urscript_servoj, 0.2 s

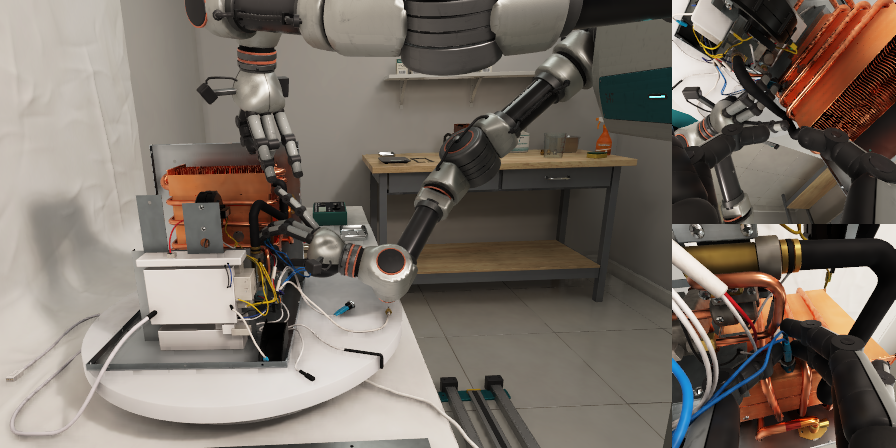R joints 51 -6 -111 38 -41 -77 134, 734 29 236, 98 -10 19, -18 2 98, 3, tips 0 -9 145, 23 6 146, 0 12 147, -23 90 139. L joints 82 13 -67 48 -103 85 -15, 733 60 393, 16 -25 -96, 66 -70 29, 23, tips 0 21 129, 23 -103 129, 0 -20 131, -23 -102 129. Torso joints 841. Base. Camera 475 794 475, 16 -95 -26, -99 -16 -3
servoj([0.8933, -0.1125, -1.9438, 0.6636, -0.7223, -1.3400, 2.3413]) # right
rq_move(248) # right
set_thumb([0.000, -0.009, 0.145]) # right
set_index([0.023, 0.006, 0.146]) # right
set_middle([0.000, 0.012, 0.147]) # right
set_ring([-0.023, 0.090, 0.139]) # right
servoj([1.4314, 0.2315, -1.1680, 0.8401, -1.7896, 1.4791, -0.2683]) # left
rq_move(208) # left
set_thumb([0.000, 0.021, 0.129]) # left
set_index([0.023, -0.103, 0.129]) # left
set_middle([0.000, -0.020, 0.131]) # left
set_ring([-0.023, -0.102, 0.129]) # left
set_torso([0.841])
set_base([0.000, 0.000, 0.0000])

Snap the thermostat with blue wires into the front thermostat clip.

servoj([0.8978, -0.1007, -1.9533, 0.6719, -0.7353, -1.3285, 2.3548]) # right
rq_move(255) # right
set_thumb([0.000, -0.006, 0.143]) # right
set_middle([0.000, 0.007, 0.145]) # right
rq_move(207) # left
set_middle([0.000, -0.019, 0.131]) # left
set_ring([-0.023, -0.103, 0.129]) # left
set_base([0.000, 0.000, -0.0002])
